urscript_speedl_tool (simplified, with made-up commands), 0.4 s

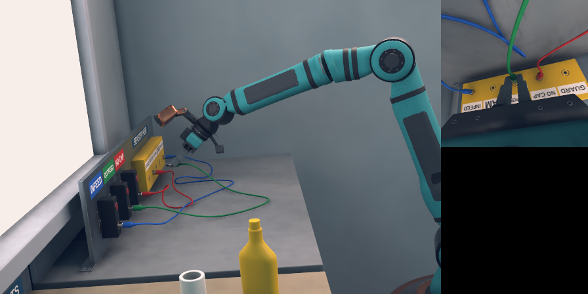R -189 433 1792, -70 71 6, -9 0 -100, 13. Camera 507, -2 22 98, 100 10 0

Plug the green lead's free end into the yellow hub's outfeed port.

speedl(in_tool([-0.020, -0.005, 0.026, -0.02, 0.01, -0.01]), a=5)
rq_move(255)
